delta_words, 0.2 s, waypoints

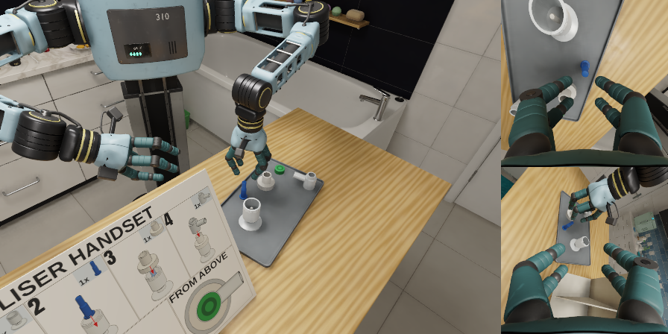R -152 435 481, 82 50 29, 58 -73 -37, 53, tips 19 -34 131, 19 34 131, -19 34 131, -19 -34 131. L 24 545 603, 0 100 1, -96 0 29, 31, tips 19 22 131, 19 -25 131, -19 -25 131, -19 24 131. Base. Camera 641, 4 67 74, 100 -6 0

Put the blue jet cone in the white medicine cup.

R right 29 down 29 away 7 tipaway 12 cw 11 tipright 7 open 4t500497500i500502500m500502500r500498500 L down 7 cw 1 close 14t500493498i500510497m500510497r500490497 B500500500
